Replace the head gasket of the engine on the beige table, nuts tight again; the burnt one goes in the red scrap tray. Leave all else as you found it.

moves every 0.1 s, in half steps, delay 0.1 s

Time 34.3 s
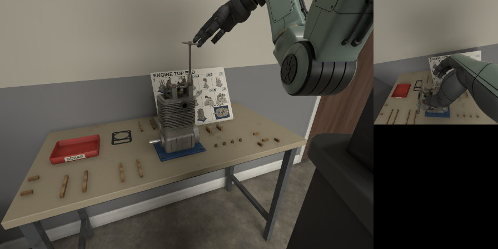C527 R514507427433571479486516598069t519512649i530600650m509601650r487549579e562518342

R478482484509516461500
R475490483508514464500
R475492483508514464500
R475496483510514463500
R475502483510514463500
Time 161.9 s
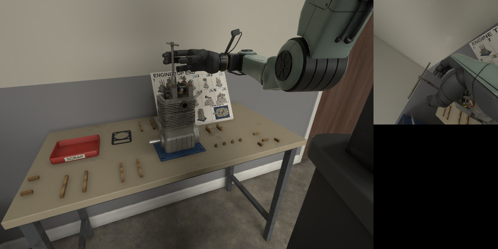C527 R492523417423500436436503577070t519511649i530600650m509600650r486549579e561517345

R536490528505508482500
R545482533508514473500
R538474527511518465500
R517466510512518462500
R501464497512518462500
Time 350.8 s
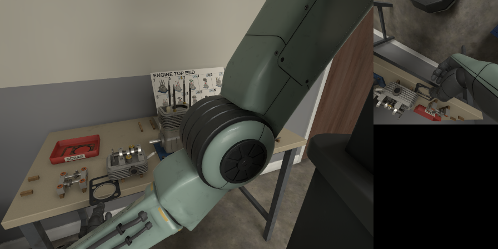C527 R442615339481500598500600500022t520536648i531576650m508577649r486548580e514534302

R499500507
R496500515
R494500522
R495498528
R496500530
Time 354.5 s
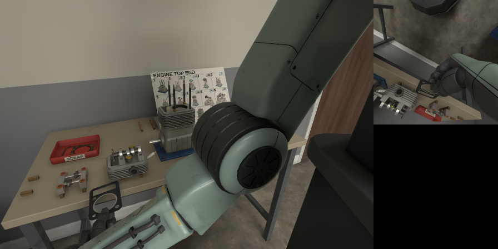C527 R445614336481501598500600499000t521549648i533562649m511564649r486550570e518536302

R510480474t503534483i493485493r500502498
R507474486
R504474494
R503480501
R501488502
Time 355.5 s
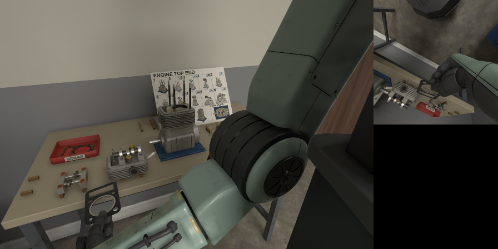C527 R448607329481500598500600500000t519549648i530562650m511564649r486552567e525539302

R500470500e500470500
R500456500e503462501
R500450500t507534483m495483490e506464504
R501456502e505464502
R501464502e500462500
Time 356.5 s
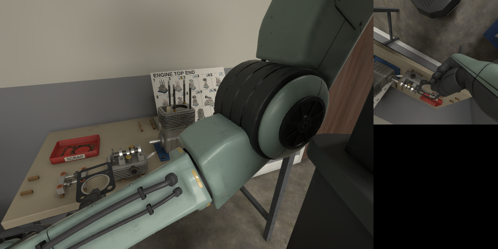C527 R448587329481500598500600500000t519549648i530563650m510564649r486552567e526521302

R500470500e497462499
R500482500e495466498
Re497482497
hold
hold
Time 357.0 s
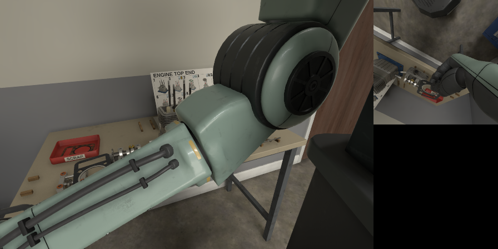C527 R448581329481500598500600500000t519549648i530563650m510564649r486552567e524512302

hold
R503500501
R506500504499508503500
R511502506495520504500
R518502507493532505500
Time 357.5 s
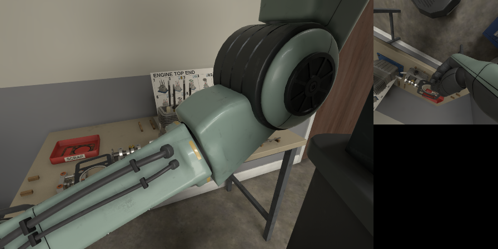C527 R449581330484501599499600499000t519549648i530563650m510564649r486552567e524512302

R524500509492540508500
R527498508492544508500
R528496505494544507500
R528494503496544506500t508534483i497484493m496482490
R524490500498546505500
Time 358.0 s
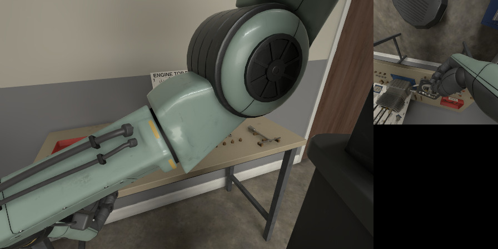C527 R457581331520507598492600495000t519549648i530563650m510564649r486552567e516508302

R523488497500546504500
R522486495499546503500
R521482493501544502500
R519480494503544503500
R516488497502544504500
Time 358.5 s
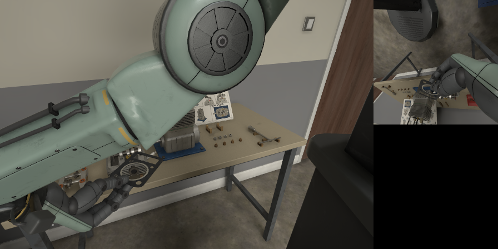C527 R465578330556509582487599498000t520549648i531563650m509564649r486552567e505503304

R514496503498544505500
R512504508496544506500
R512510512494544507500
R511510510494544507500
R508506509494544507500
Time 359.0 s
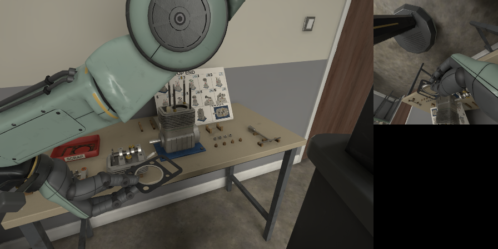C527 R471578329587513548483598504000t520549648i531563650m509564649r486552567e499498312

R504504509496546506500
R501504508496544506500
R499502507495544504500
R500500509496544502500
R496496511496544502500
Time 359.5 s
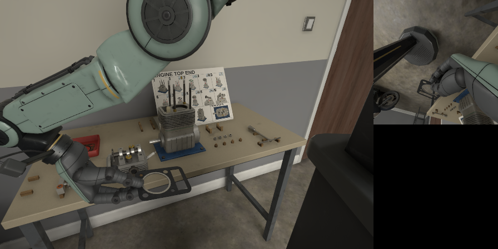C527 R472580329598520507480598507000t520549648i531563650m509564649r486552567e497497323

R491494510496546502500
R490494511498546501500
R490492511497544499500
R489492514495544498500
R487492515496544500500
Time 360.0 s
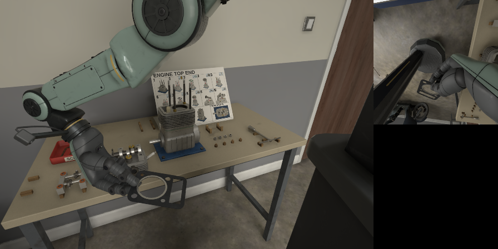C527 R469578330591520464484598512000t520549648i531563650m509564649r486552567e497495334

R490498511497544499500
R493504510499544498500
R495506509499544498500
R497506508498546501500
R498504510497546499500
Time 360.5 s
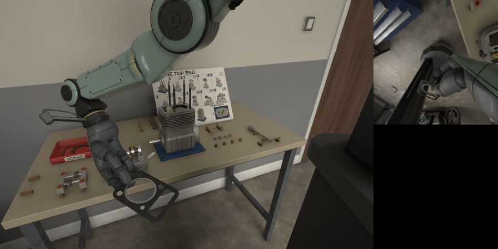C527 R465578332568518429491598516000t520549648i531563650m509564649r486552567e503498342

R498500510495544498500
R497498512495544498500t509534483i495483492m498483491
R497496514494544496500
R497490514492544497500
R498486516489544496500m502487493
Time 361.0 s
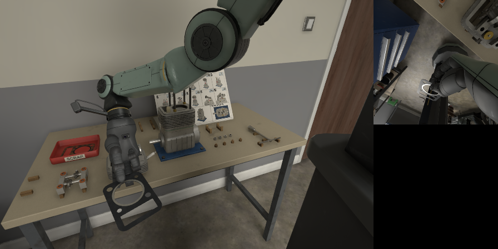C527 R463578334531514406499599514000t520549648i531563650m505563649r486552567e517506345

R500482520489542496500
R499478527490542498500
R493470538493538499500t505534483i495481491m498485491
R485460550496534502500
R480452563500530504500
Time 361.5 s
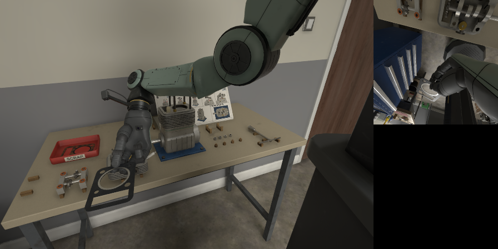C527 R460573340495506400505600506000t523549648i531564650m510563649r486552567e531512344

R480448570500528504500i498479490m503491495
R484444573501528506500
R488444573502528505500
R494442570502528505500t501535483i490486494m500485492
R497438569501528506500
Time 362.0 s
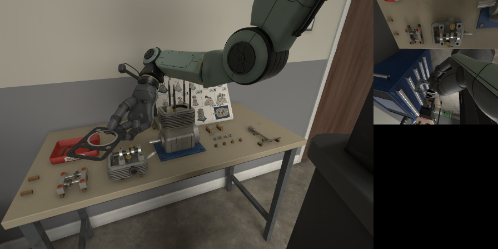C527 R454557361463506407503600506000t524548648i536561649m507564649r486552567e536513348

R502438569501526506500
R506436569501526508500t502533483i494479490m501487493
R512436567501526508500
R517438564499526507500
R523442567500526504500t501534483i491483492m502487493
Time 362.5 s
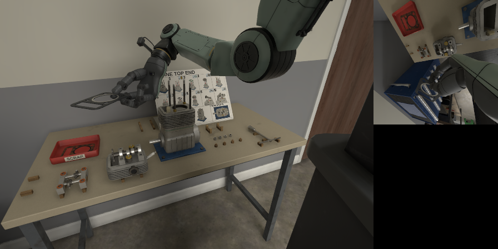C527 R454539381440506420498600508000t523549648i535563650m505563649r486552567e540513351

R529446570500526504500
R535452570499526503500
R539454570501528502500t502533484i495480491
R543454569501526502500
R549456566501526502500i498479490
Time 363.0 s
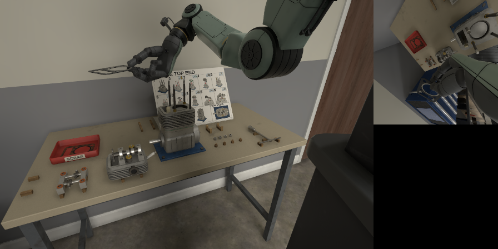C527 R462524401421504439498600510000t521549648i528564650m507563649r486552567e545513355

R552456565501526502500t501532484i501477489
R552456560499526503500
R554468555498526501500
R559488546498524501500t499533483i498479490
R562518536497522497500
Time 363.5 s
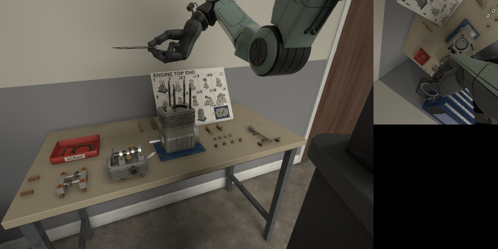C527 R476513420408504461500600510000t522550648i529564650m507562649r486552567e551512358

R563544525493520494500
R564560516491518495500t500532484i501477489
R566566511490516493500
R566568506490516493500
R564566502492518492500t499533484i495483492
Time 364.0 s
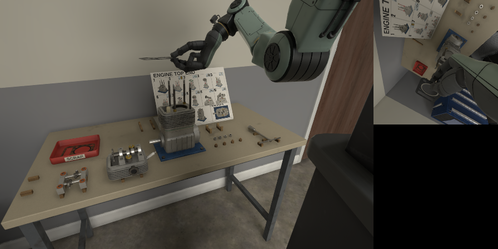C527 R493525428403506478505600503000t521549648i532563650m507563649r486552567e558515353

R552554499492514492500i494486493m499485491
R536538497493510494500
R516520497i494484493
hold
hold
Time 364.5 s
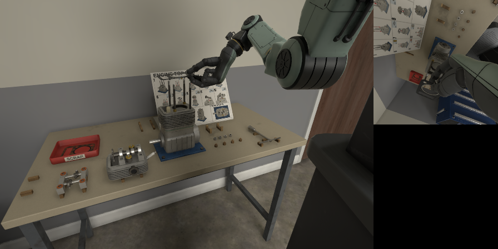C527 R506538428401509488510599496000t518549648i532563649m503564649r486552567e562517347

Ri495482492
hold
hold
Ri496481491m503485492
hold
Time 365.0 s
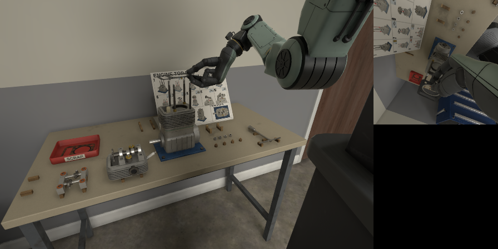C527 R505538428401510488510599496000t518549648i530563650m503563649r486552567e562517347

hold
Ri500479490m505485492
hold
hold
Ri494486494m496485492
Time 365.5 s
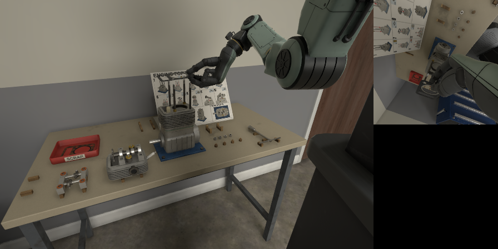C527 R505538428401510488510599496000t519549648i533560649m511565650r486552567e562517347

Rt504534483i493491495
Rt509533484i494493496m496482490
Ri495490495
Rt512532485i497487494m500481489
hold
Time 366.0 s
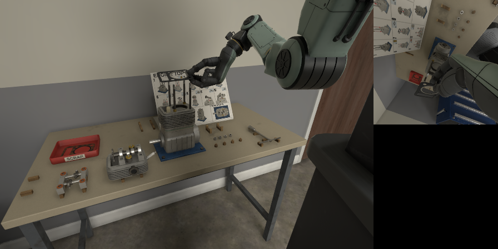C527 R505538428401510488510599496000t511550647i529560648m505566650r486552567e562517347

hold
Rt512533485
hold
Rt513533484
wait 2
Rt514533484
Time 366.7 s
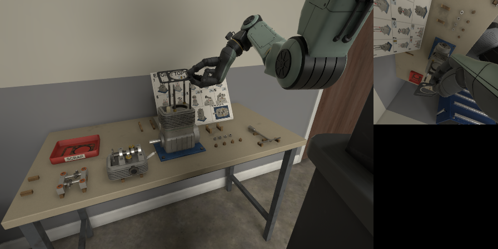C527 R505538428401510488510599496000t513550647i531559648m509566650r486552567e562517347

hold
hold
R501502502498498501500t515534484m497480489
R501506502494496501500
R501510502491494500500t516534483i495486493
R498512501488494499500
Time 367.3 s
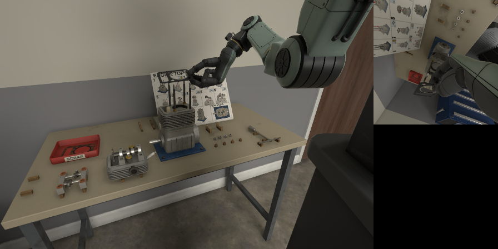C527 R506538428401509487510599494000t514549647i531559648m510565650r486552567e562516349

R498512501487492499500
R498510501487492499500
R501510502489494500500
R501506502493496499500t516535483i502485493m496480488
R500502500
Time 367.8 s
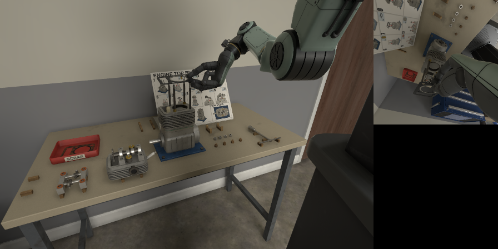C527 R505541428402508479511598483000t515549648i525561649m510565650r486552567e561514356

hold
hold
Rm498482489
hold
hold
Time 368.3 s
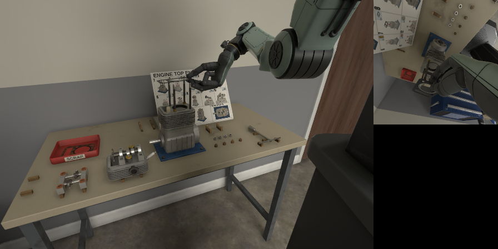C527 R505542428403508478512598482000t520548648i533561649m508564649r486552567e561513356

R500500500m496481488
hold
hold
Ri493483492m500484490
hold
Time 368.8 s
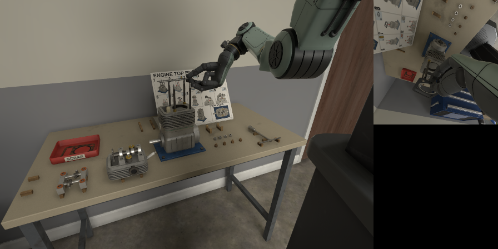C527 R505542428403508478512598482000t521548648i533562649m506563648r486552567e561513356

Rt509534483i493483492m502487492
R500498500503500501500t509531486i494484493m504490495
R500496500504502500500t508528487i496485493
R502496499509504500500t505526488i500486494
R502494499512506501500t504525489
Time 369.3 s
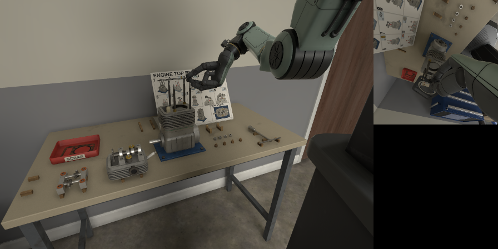C527 R505541428403508479512598484000t524549648i527563650m508562648r486552567e561514355

R499490498512506501500t502524490m499491495
R499490498512506501500t501523490
R499494498509506500500t500523490i497486494m499492496
R500494500507504501500
hold
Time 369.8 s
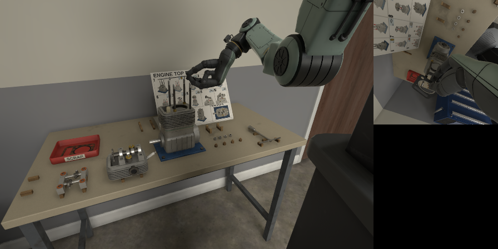C527 R505540428402509485511599494000t525548648i530564650m508561648r486552567e562516349

Rt499522491i498487495m499493496
hold
hold
hold
Rt498522491
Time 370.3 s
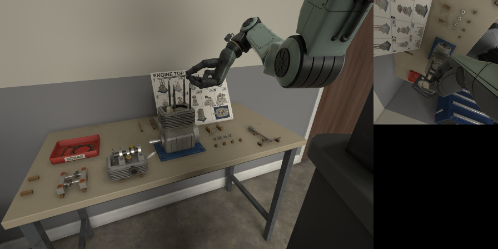C527 R505539428401509486510599496000t524548648i530564650m507562648r486552567e562516348

hold
Rt497522491m500493497
hold
Rt497522491
Rt496522491
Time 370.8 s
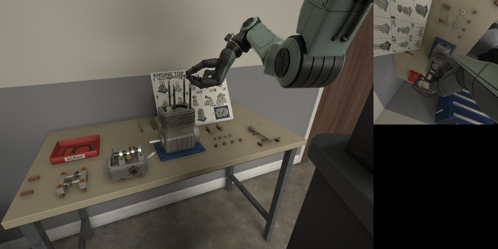C527 R505539428401509486510599496000t524548648i530563650m508562649r486552567e562516348

hold
hold
hold
hold
Rt495523490i498488495m499493496
hold
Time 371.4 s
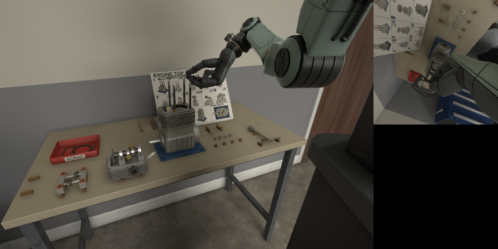C527 R505539428401509486510599496000t523548649i530563650m508562649r486552567e562516348

hold
R500500500503498501500
R502502499503494503500t495522490i497489495
R501504497506492504500
R501506497507490506500
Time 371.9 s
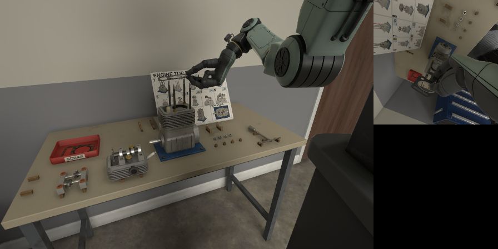C527 R505539428402508483509600498000t522548648i532563650m508562649r486552567e562516349

R503506497507488506500
R503506497509486505500
R500506496509486505500t495522491
R500504496507488506500
R501504497506490504500
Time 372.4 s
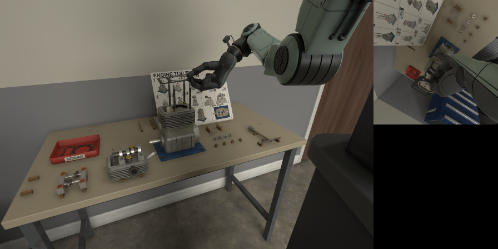C527 R506541427404505472503600506000t522548648i531563650m508563649r486552567e562516351

R502504499505494502500
R500502500503496501500
hold
hold
hold
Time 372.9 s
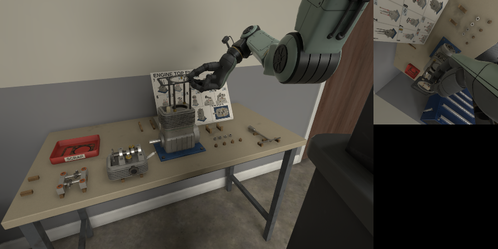C527 R506541426405504468501600509000t520548648i531563650m508563649r486552567e562515352

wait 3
Rt495522491i497490496m500493497
hold
hold
R500502500496498500500
R500506500493496499500
R499508503491496500500
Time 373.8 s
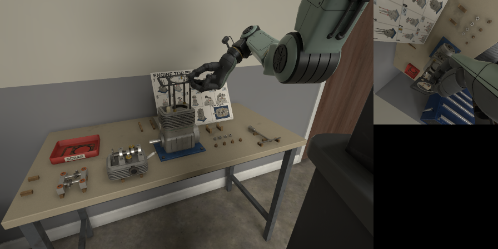C527 R506542426405504468501600509000t518548648i531562649m508564650r486552567e562515353

R499508503491496500500t499522491m499491495
R498506501
R497504499
R499502498
R501504497
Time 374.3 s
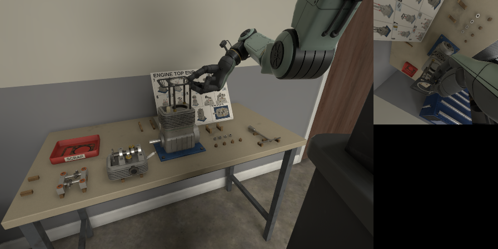C527 R506543427407502465502600503000t517548648i531562649m508564649r486552567e562514356

R502506499t501522491
R503506501
R501506502
R498504501
R497504499
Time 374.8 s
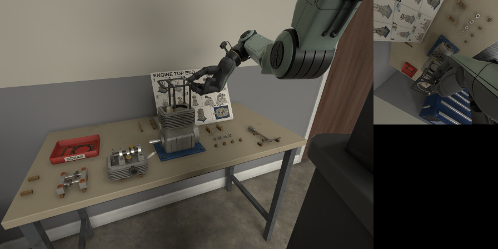C527 R506545427407502465502600503000t518548648i531562649m508564649r486552567e562513356

R498504496
R501504497
R503504497
R502504499
R500504500t502522491i497490496
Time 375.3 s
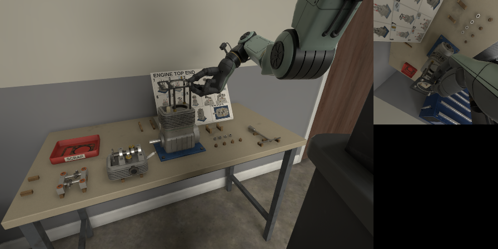C527 R506546427406503465502600503000t518548648i531562650m508564649r486552567e562514356

R500504500
R500504500
R500506500
R499508498497500499500
R499510498
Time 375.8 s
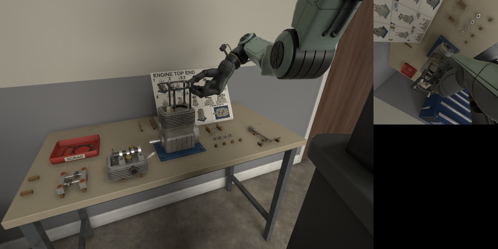C527 R506547427407503465502600503000t518548648i531562650m508564649r486552567e562514356

R500512500
R502508499
Rt503522491i497489495
hold
R499500498
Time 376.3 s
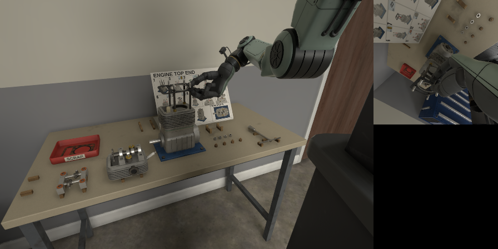C527 R506550427407503465502600501000t518548648i530562650m508564649r486552567e562513356

hold
hold
hold
hold
R500508500499500498500
R500518500496498495500
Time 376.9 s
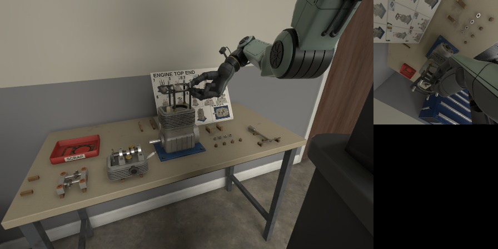C527 R506550427407503465502600501000t518548648i530562649m508564649r486552567e562513356

R500526500495498493500
R500532500497498493500t504522491i498489496m499490495
R500530500497498493500
R500524500499500494500
R500516500502500495500
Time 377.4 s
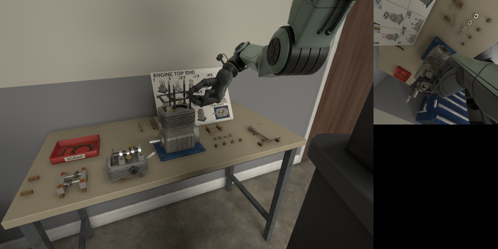C527 R506558427407507463508600498000t518548648i530562650m509564649r486552567e561512359

R500510500502500495500
hold
hold
hold
Rt502512496i499495498m499495498
Rt500499500i500499500m500499500
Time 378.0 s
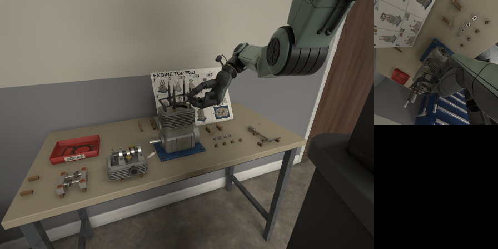C527 R506560427408510463511599499000t518548648i530562650m509564649r486552567e561512359

Ri500501500m500501500
hold
Rt500501500i500501500m500501500
Rt500500499i500502500m500501500
Rt500496499i500506499m500505499r500500501
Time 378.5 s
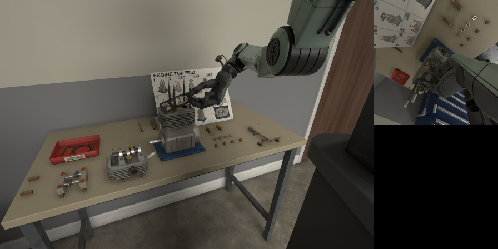C527 R506560427408510463511599499000t518546649i531564650m509566650r486552567e561512359

Rt501491500i500510500m500510500r500498505
Rt501488500i500512500m499512500r500496508
Rt501488501i500512501m499511501r500497508
Rt500492500i500509500m499510500r500499507
Rm500510501r500500505
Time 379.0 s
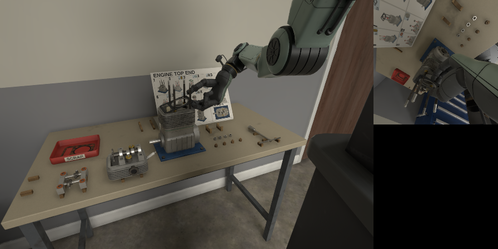C527 R506560427408510463511599499023t519534648i530577650m508575649r486549574e561512359

Rt500498500m500511502
Rm500511502
R502506499501502497500m500512503
R504508498503508492500m501513503
R504508500504514485500m501513503
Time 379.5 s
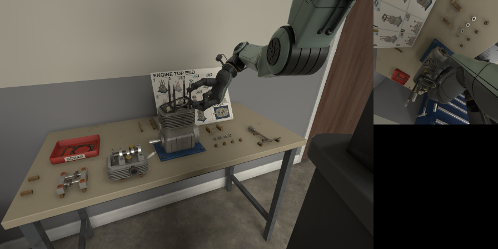C527 R506559427408511464512599499032t519529648i531582650m508578648r486549579e561512359

R504508500508518479500
R504508500512520477500m500507502
R506508499511522475500
R507506501510518474500m500504502
R504502500509512470500
